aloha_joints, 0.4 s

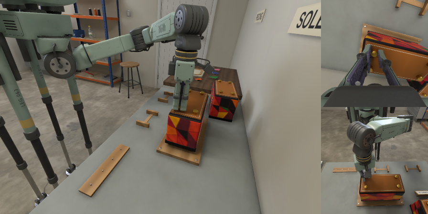R joints -44 105 78 92 75 101 -61, 745 -35 970, 0 0 -100, -17 99 0, 16. Torso joints 617. Base. Camera 804 -490 1209, -23 84 -49, 95 30 6
[-0.774, 1.830, 1.354, 1.612, 1.301, 1.767, -1.061, 0.13, 0.617, 0.000, 0.000, 0.000]

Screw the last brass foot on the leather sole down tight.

[-0.771, 1.831, 1.357, 1.605, 1.296, 1.771, -0.088, 0.09, 0.616, 0.000, 0.000, 0.000]
